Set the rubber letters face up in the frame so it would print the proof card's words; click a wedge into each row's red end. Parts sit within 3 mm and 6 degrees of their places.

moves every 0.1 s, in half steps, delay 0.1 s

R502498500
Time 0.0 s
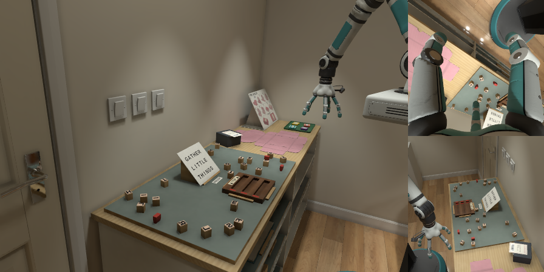C517 R655572599500600500427500432158t500410647i585472647m553573647r447573647l415472647e676430539

Ri502499499l498499499
Ri510497495l490497495
Ri519494490l481494490
Ri518494489l482494489
Ri517495487l483495487
hold
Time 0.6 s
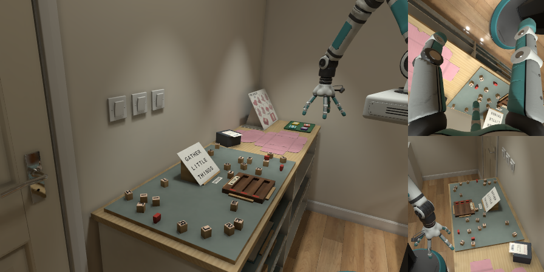C517 R655572600500600500427500432158t500410647i603466638m553573647r447573647l397466638e676430539

Ri509497492l491497492
hold
Ri504499496l496499496
Ri502499498l498499498 B501503502
B503510506
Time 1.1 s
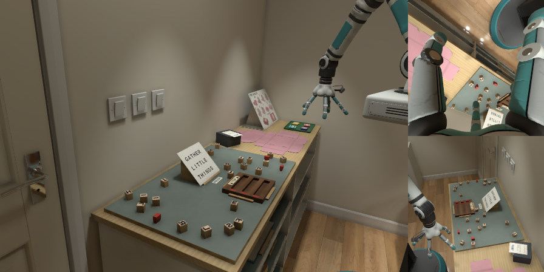C517 R655572600500600500427500432158t500410647i612464630m553573647r447573647l388464630e676430539

B505521511
B507532516
B510542521
R497498495 B512549526
B513556530
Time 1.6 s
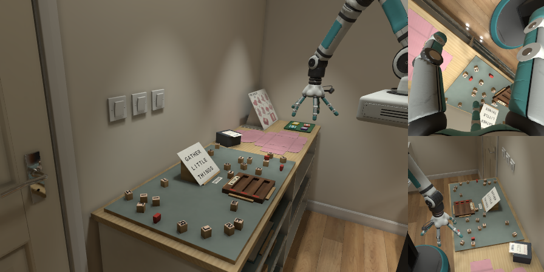C517 R634572588500600500431500428158t500410647i613463629m553573647r447573647l387463629e662430531

B513560532
B514564534
B514565535
B514565535
B514562533
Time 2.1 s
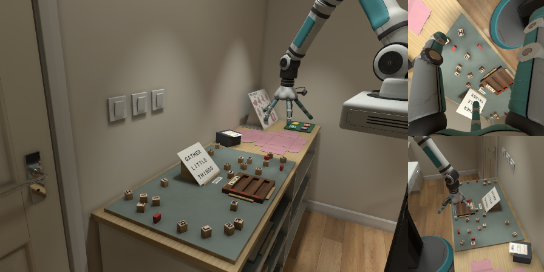C517 R592572561500600500441500420158t500410647i613463629m553573647r447573647l387463629e627430508

B513559531
B512553529
B511546525
B509538520
B507528515
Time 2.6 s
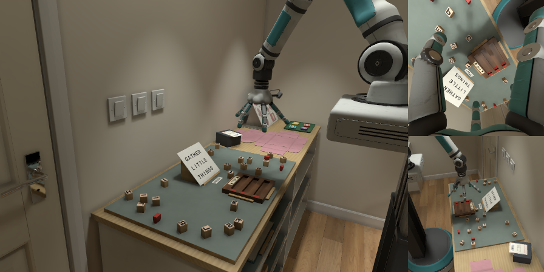C517 R558572532500600500450500414158t500410647i613463629m553573647r447573647l387463629e598430483

B504518510
hold
hold
hold
hold
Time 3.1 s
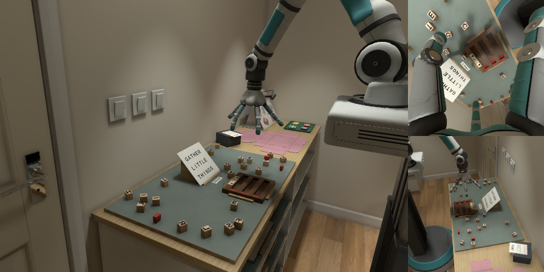C517 R552572526500600500452500412158t500410647i613463629m553573647r447573647l387463629e591430475

hold
hold
hold
hold
hold
R493494506500504500500t500503500m498498500r502498500
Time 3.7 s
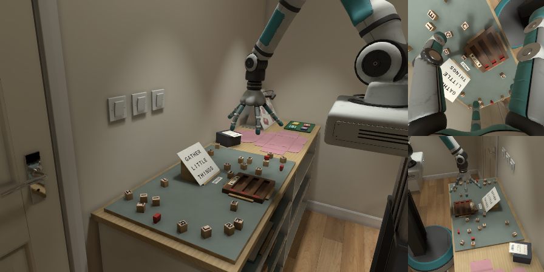C517 R552572526500600500452500412158t500410647i613463629m553573647r447573647l387463629e591430475

R478486511500508502500t500507500m496495500r504495500
R458474522501516504500t500509500m495493500r505493500
R441466532501524506500t500510500m494492500r506492500
R434464535503526505500t500509500m494491500r506491500
R438468532503524503500t500507500m494491500r506491500
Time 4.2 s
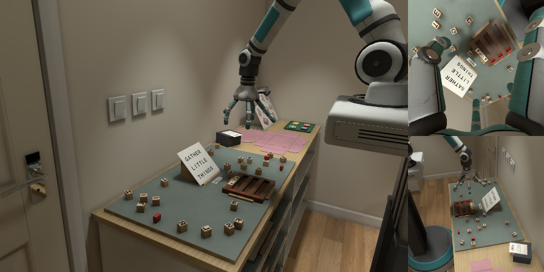C517 R543567530498600501442499419144t500420647i613463629m547565647r453565647l387463629e589431476

R456480522501518504500t500505500m494491500r506491500
R476494513501510504500t500505500m494491500r506491500
R491500506500504502500t500506500m494491500r506491500
Rt500507500m493491500r507491500
Rt500508500m493491500r507491500
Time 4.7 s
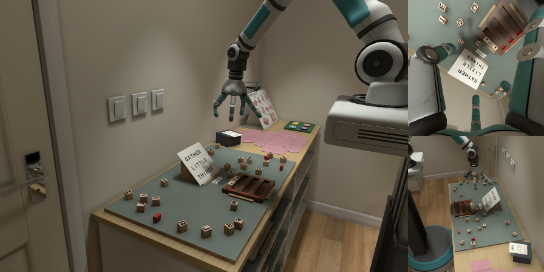C517 R532564536496600502431499428115t500431647i613463629m537551647r463551647l387463629e585434477

Rt500508500m493491500r507491500
Rt500509500m493491500r507491500
Rt500508500m493491500r507491500
Rt500508500m493491500r507491500
Rt500509500m493490500r507490500
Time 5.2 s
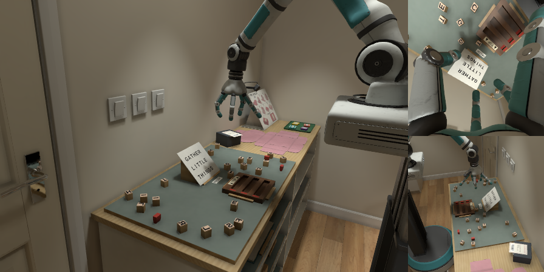C517 R532564536496600502431499428083t500444647i613463629m527538647r473538647l387463629e585434477

Rt500510500m493490500r507490500
Rt500511499m497495499r503495499
Rt500511499m497495499r503495499
R504496499t500511500m497496500r503496500
Rt500511500
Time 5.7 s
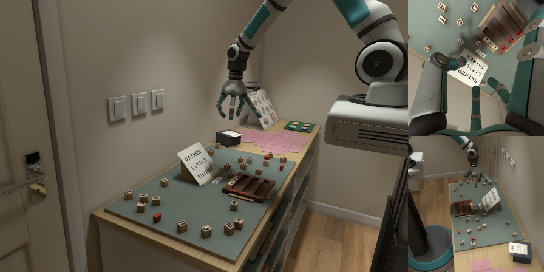C517 R532564536496600502431499428055t500459646i613463629m519526646r481526646l387463629e585434477

Rt500501499i499501501m498498499r502498499l501501501
Rt500501499i497501502m498498499r502498499l503501502
Rt500503500i500500499m501500500r500500499l500500499
R502502500t500502500i501500500m500499500r500499500l500500499
R502510500i499500502r500499500l501500502e500512500
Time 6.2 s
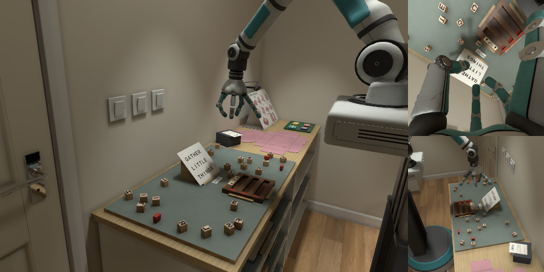C517 R532563536496600502431499428043t500468646i611464631m516523646r484523646l389464631e585433477

R502520500i498501502m499499500r501499500l501500501e500524500
R502532498i495502504l502501502e500534500
R502540500t500501500i498501502l504502504e498540502
R502550500l503501503e495546505
R502546500l504501503e497544503
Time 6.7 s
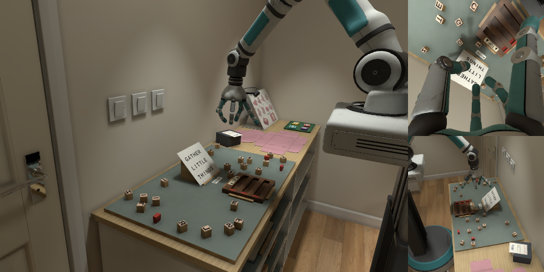C517 R532571536496600502431499428041t500468646i606466636m516522646r484522646l391465632e585440477

R504540499e500542500
R504536499e502540500
R502538498e500542500
R502540498e498542500
R502542500e498542502
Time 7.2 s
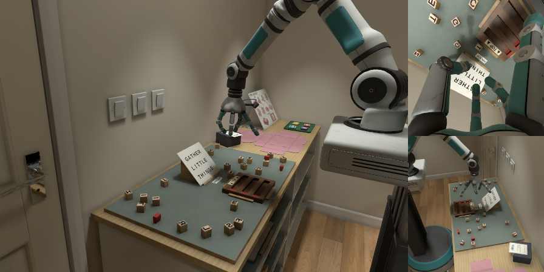C517 R532583536495600502431499428040t500469646i609465633m516522646r484522646l395466635e585452477

R502538500e500540500
R502536500e500540500
R502536500e500540500
R502538500e500540500
R502540500e500542500
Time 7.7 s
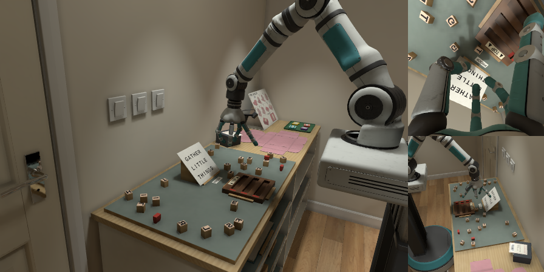C517 R532594536496600502431499428040t500469646i609465633m516522646r484522646l395466635e585463478

R502540500e500542500
R502538500e500542500
R502536500e500540500
R502532500e502538498
R502522500e503532495
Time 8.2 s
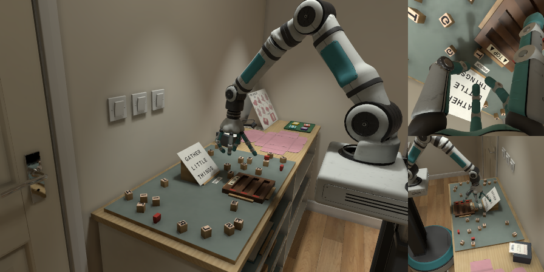C517 R532605536496600502431499428040t500469646i609465633m516522646r484522646l395466635e585474477

R502510500
hold
hold
hold
hold
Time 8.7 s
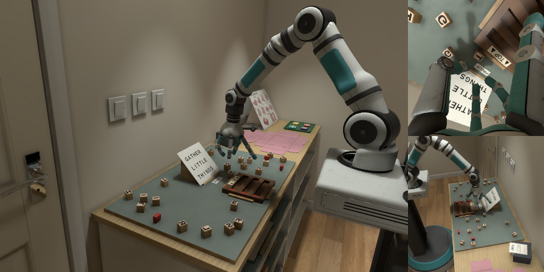C517 R532608536496600502431499428040t500469646i609465633m516522646r484522646l395466635e585478477

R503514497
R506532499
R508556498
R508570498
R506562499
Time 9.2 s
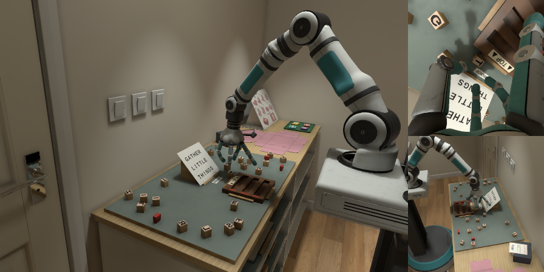C517 R533617536496600502431499428040t500469646i609465633m516522646r484522646l395466635e583481480

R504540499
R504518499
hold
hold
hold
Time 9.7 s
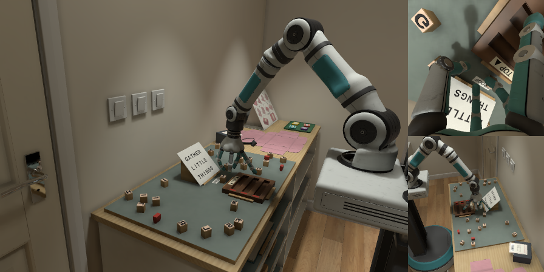C517 R533625536496600502431499428040t500469646i609465633m516522646r484522646l395466635e580486484

R507498511500496500500
R514498526500492500500
R523498548500482498500
R532496571500474498500
R542496587500468498500
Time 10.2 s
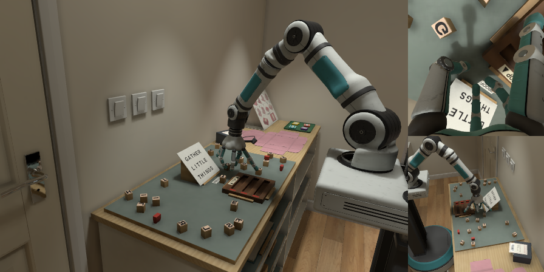C517 R537625544496600502439499421040t500469646i609465633m516522646r484522646l395466635e581487486

R546496596501464496500
R547496600501462496500
R547498598499464496500
R544500588500466498500
R537502576502470498500
